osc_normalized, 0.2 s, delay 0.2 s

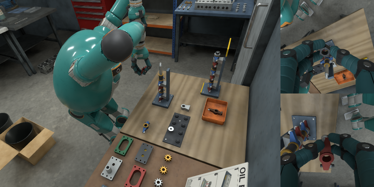R 311 -84 228, 0 0 -100, -97 24 0, 6, tips 0 -12 144, 12 9 145, -12 12 146. L 295 57 371, -2 0 -100, 76 65 -1, 7, tips 0 12 145, 12 -12 146, -12 -13 147. Base. Camera 431 -844 780, -14 72 -68, 99 9 -10

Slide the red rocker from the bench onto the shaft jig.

[0.201, -0.029, 0.159, 0.000, 0.000, 0.000, 1.00, 0.000, 0.000, 0.000, 0.000, 0.000, 0.000, 0.000, 0.000, 0.000, 0.000, 0.000, 0.000, 0.000, 0.000, 0.000, 1.00, 0.000, 0.000, 0.000, 0.000, 0.000, 0.000, 0.000, 0.000, 0.000, 0.000, 0.000, 0.000]
